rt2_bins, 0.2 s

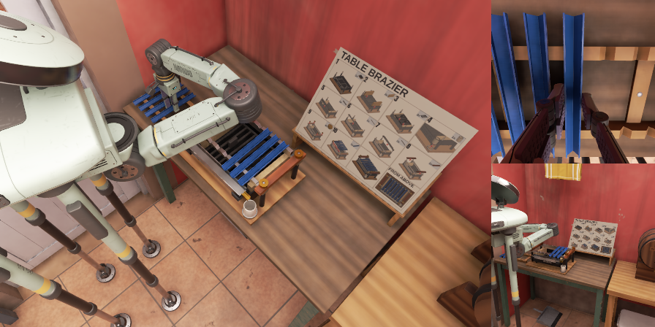R 448 294 39, 0 0 -100, 27 -96 0, 21. Base. Camera 281 -622 1022, 25 48 -84, 89 -46 0

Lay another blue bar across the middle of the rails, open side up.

0 128 127 141 128 128 128 222 128 128 128
